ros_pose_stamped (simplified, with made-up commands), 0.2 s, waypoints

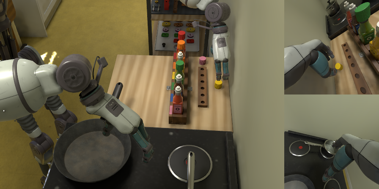R 805 -244 325, 0 0 -100, 100 0 0, 119, tips 21 -14 152, 30 130 154, 6 130 155. L 811 405 91, 9 7 -99, -62 79 0, 45, tips 22 -25 153, 34 -91 155, 9 -91 154. Base. Camera 1191 -673 1084, -42 56 -71, 83 55 -5
right_pose: {position: {x: 0.8047, y: -0.2445, z: 0.3245}, orientation: {x: 0.707, y: 0.707, z: 0.000, w: 0.001}}
right_gripper: {position: 0.1190}
right_thumb: {thumb_x: 0.0213, thumb_y: -0.0136, thumb_z: 0.1519}
right_index: {index_x: 0.0300, index_y: 0.1296, index_z: 0.1536}
right_middle: {middle_x: 0.0057, middle_y: 0.1303, middle_z: 0.1545}
left_pose: {position: {x: 0.8107, y: 0.4054, z: 0.0913}, orientation: {x: -0.326, y: 0.944, z: 0.019, w: 0.053}}
left_gripper: {position: 0.0452}
left_thumb: {thumb_x: 0.0217, thumb_y: -0.0253, thumb_z: 0.1530}
left_index: {index_x: 0.0341, index_y: -0.0908, index_z: 0.1549}
left_middle: {middle_x: 0.0087, middle_y: -0.0910, middle_z: 0.1542}
base: {forward: 0.0000, left: 0.0000, turn_left: 0.000}

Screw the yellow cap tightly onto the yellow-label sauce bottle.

right_pose: {position: {x: 0.8054, y: -0.2453, z: 0.3247}, orientation: {x: 0.707, y: 0.707, z: 0.000, w: 0.000}}
right_index: {index_x: 0.0300, index_y: 0.1295, index_z: 0.1536}
right_middle: {middle_x: 0.0057, middle_y: 0.1302, middle_z: 0.1545}
left_pose: {position: {x: 0.8118, y: 0.4038, z: 0.0653}, orientation: {x: -0.320, y: 0.946, z: 0.019, w: 0.054}}
left_gripper: {position: 0.0456}
left_thumb: {thumb_x: 0.0216, thumb_y: -0.0254, thumb_z: 0.1530}
left_index: {index_x: 0.0340, index_y: -0.0909, index_z: 0.1549}
left_middle: {middle_x: 0.0087, middle_y: -0.0909, middle_z: 0.1542}
base: {forward: 0.0003, left: -0.0001, turn_left: -0.001}
